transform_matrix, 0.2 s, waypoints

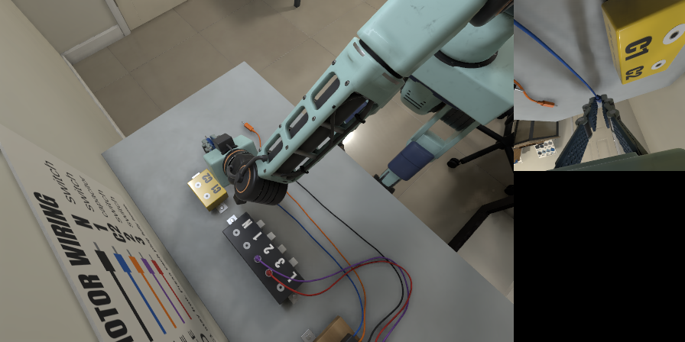R 580 -240 43, -7 -76 -65, 99 -12 3, 11. Camera 691 84 620, -24 -31 -92, -76 65 -2
matrix: 0.101 0.993 -0.066 0.580 0.640 -0.115 -0.759 -0.240 -0.762 0.034 -0.647 0.043; gripper: 0.011

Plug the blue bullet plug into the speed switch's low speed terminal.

matrix: 0.162 0.985 -0.061 0.580 0.711 -0.159 -0.685 -0.240 -0.684 0.067 -0.726 0.057; gripper: 0.001
